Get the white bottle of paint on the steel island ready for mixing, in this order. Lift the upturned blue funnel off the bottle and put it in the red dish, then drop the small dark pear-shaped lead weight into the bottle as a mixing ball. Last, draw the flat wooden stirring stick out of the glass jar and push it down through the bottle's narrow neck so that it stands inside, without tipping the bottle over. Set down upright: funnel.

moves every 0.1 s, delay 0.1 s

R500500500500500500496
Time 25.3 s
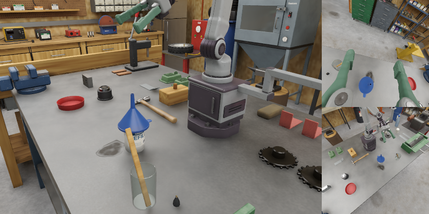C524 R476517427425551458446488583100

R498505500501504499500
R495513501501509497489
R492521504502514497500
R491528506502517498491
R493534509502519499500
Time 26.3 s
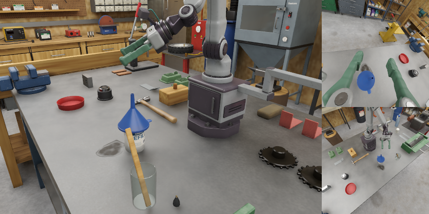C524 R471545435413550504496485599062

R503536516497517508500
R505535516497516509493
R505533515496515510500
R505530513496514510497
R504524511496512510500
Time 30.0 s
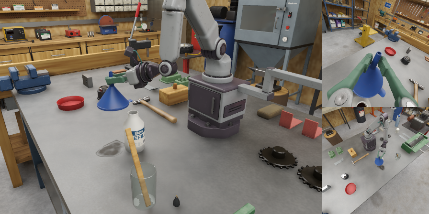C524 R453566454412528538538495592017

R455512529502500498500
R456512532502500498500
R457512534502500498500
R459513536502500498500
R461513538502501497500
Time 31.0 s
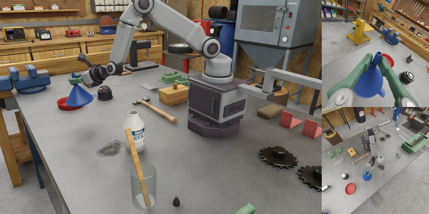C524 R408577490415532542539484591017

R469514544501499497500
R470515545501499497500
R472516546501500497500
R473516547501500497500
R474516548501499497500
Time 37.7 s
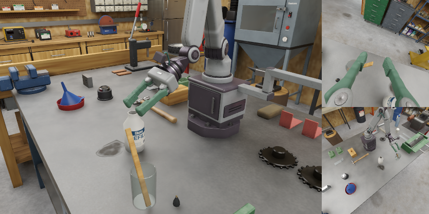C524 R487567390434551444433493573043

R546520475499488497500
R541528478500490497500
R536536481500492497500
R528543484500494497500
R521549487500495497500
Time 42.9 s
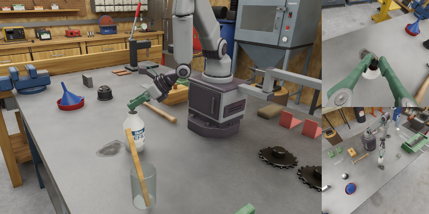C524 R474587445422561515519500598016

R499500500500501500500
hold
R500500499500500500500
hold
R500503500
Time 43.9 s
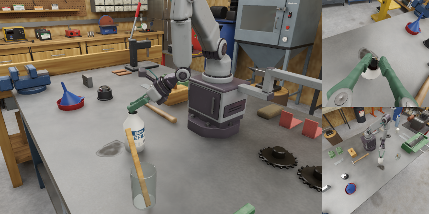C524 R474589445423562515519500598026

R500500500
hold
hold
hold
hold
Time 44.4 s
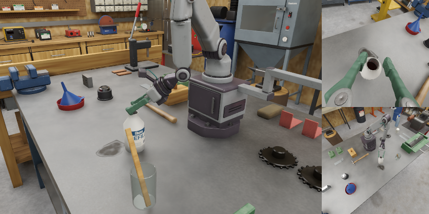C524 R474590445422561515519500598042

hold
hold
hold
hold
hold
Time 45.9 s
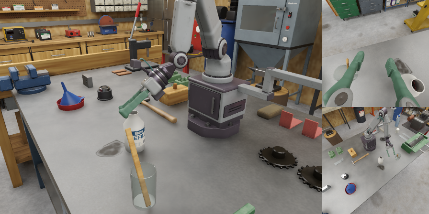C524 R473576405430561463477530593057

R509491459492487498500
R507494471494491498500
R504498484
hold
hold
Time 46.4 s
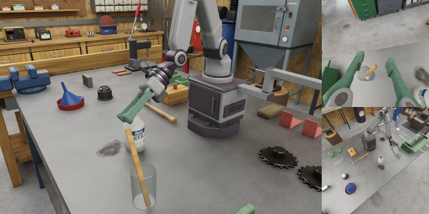C524 R476573392438559448465538586057

hold
R504508494500498500500
R507516488499497501500
R508522487
R507523490499499500500
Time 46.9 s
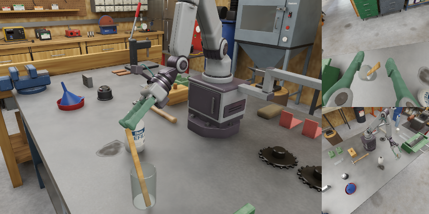C524 R478579388439558446463539584057

R506521492499499500500
R504516494
R502509497500499500500
hold
hold
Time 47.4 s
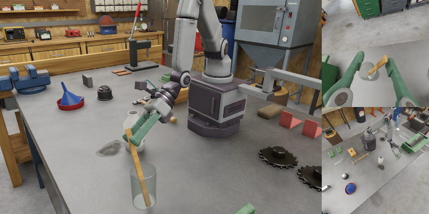C524 R480586385440558445461539583057

R500500500500500500460
R500500500500500500460
R500500500500500500460
R500500500500500500460
R500500500500500500478
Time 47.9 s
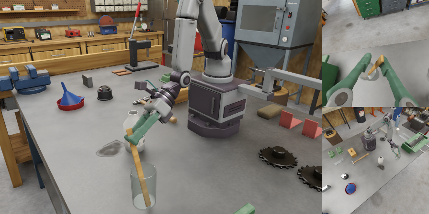C524 R480586385440558445461539583006

hold
hold
hold
R501487500501502501500
R502472500502505501500
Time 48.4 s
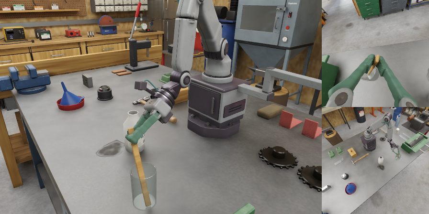C524 R480584385439558446462539584005

R502460501503507502500
R502453501504509502500
R503452501504509502500
R504454500503509502500
R501456506503510503500
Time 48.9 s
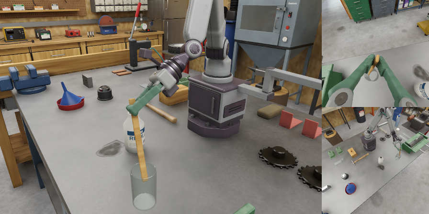C524 R482561386430558459474532591005

R498456514503512502500
R493465527504513501500
R488478542504515501500
R486489553503516502500
R487496556502516501500
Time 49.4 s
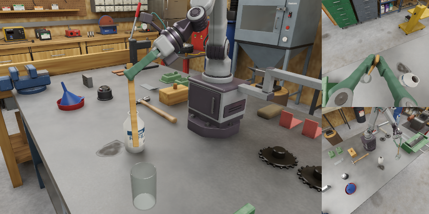C524 R478545399422558478494527596005

R489499557502516501500
R492499558502516501500
R496499558502517500500
R500499558502517500500
R504499557503517500500
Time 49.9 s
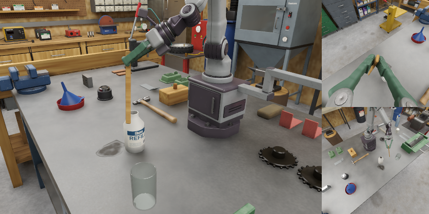C524 R474544433418557506524524594005

R507498555503517500500
R508499546502515500500
R507499534502511501500
R505500521502507501500
R502500509
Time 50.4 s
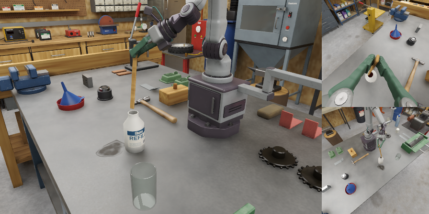C524 R477543454421556525544522587005

hold
hold
R500502499500501499500
R501510499499505499500
R502519499498509499500
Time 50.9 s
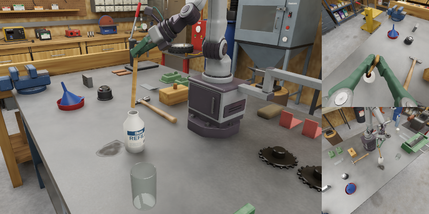C524 R477545454423557529547521585005

R500530497499507500500
R498537495
R497541494
R497541494499500499500
R497541494
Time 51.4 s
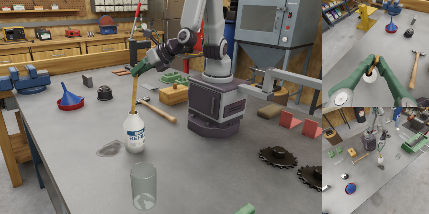C524 R477562452425557533553522582005

R497539494
R497532495
R498523497
R499512498
R500504499
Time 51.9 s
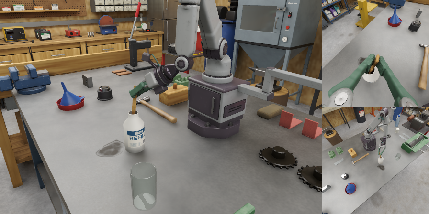C524 R475579450425558533553522582005

hold
hold
hold
hold
hold
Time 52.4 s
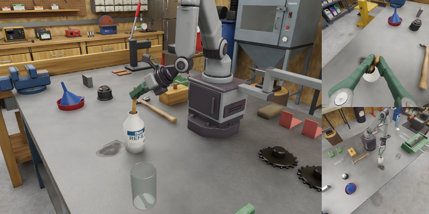C524 R475579450425558533553522582005

R500502500
R499505500501500500500
R499506499
R500506499
R500506499
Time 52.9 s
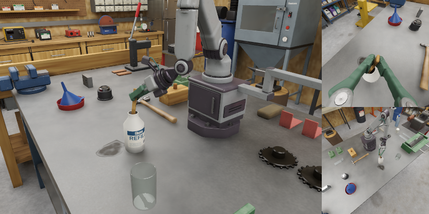C524 R475581449425557533553522582005

R499506500
R499506500
R500506500
R500505499
R500504499
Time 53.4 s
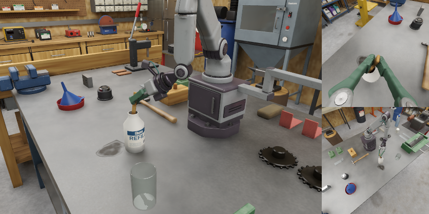C524 R475584449425557533553522582005

hold
R500500500
hold
hold
hold
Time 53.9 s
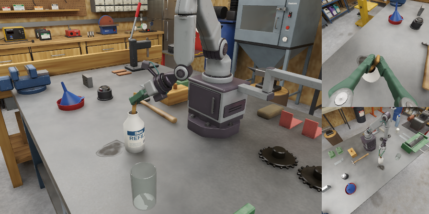C524 R475584449425557533553521582005

hold
hold
R500500500500500500540
R500500500500500500540
R500500500500500500540
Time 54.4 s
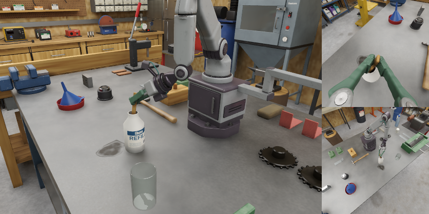C524 R475584449425557533553522582010

R500500500500500500540
R500500500500500500524
hold
R501495501500500500505
R504483502
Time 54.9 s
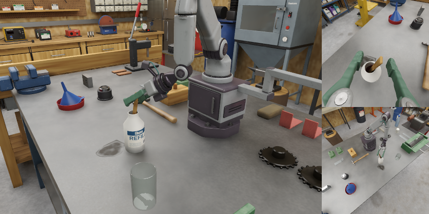C524 R475583449425557533553522582066

R507471502500500500510
R509461504
R509460504500500501505
R507468504
R504480503
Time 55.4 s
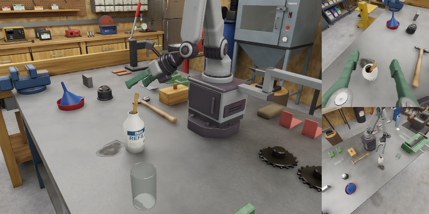C524 R479566451425557533553522582080

R502491501
hold
hold
hold
hold
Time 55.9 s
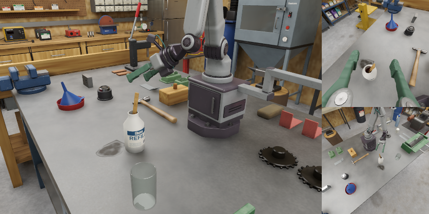C524 R480563451425557533553522582080

hold
hold
hold
hold
hold
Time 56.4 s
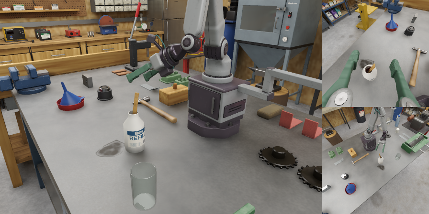C524 R480563451425557533553522582080

hold
hold
hold
hold
hold
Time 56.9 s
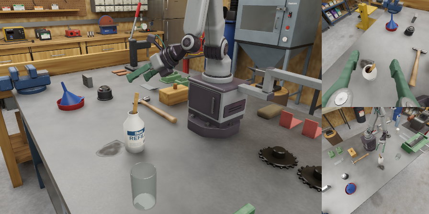C524 R480563451425557533553522582080

hold
hold
hold
hold
hold
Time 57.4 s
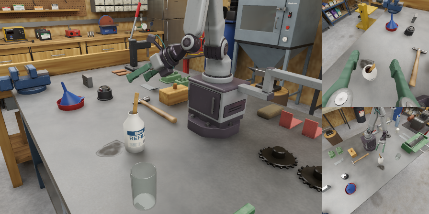C524 R480563451425557533553522582080

done
